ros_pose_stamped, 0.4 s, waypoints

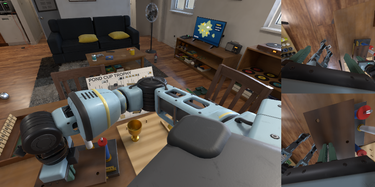R 411 -46 959, -1 0 -100, 84 -54 -1, 7. L 298 261 1200, 0 1 -100, 64 -77 -1, 110. Base. Head -46 37. Camera 123 -62 1415, 56 -57 -60, -72 -70 0
right_pose: {position: {x: 0.4110, y: -0.0463, z: 0.9590}, orientation: {x: -0.878, y: -0.478, z: 0.003, w: 0.003}}
right_gripper: {position: 0.0068}
left_pose: {position: {x: 0.2975, y: 0.2610, z: 1.1997}, orientation: {x: -0.940, y: -0.341, z: -0.002, w: 0.005}}
left_gripper: {position: 0.1100}
base: {forward: 0.0000, left: 0.0000, turn_left: 0.000}
head: {pan: -0.800, tilt: 0.641}

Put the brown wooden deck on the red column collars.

right_pose: {position: {x: 0.4762, y: -0.0990, z: 1.0057}, orientation: {x: -0.879, y: -0.477, z: 0.003, w: 0.001}}
right_gripper: {position: 0.0000}
left_pose: {position: {x: 0.2976, y: 0.2609, z: 1.1997}, orientation: {x: -0.940, y: -0.341, z: -0.002, w: 0.005}}
base: {forward: -0.0001, left: -0.0001, turn_left: 0.000}
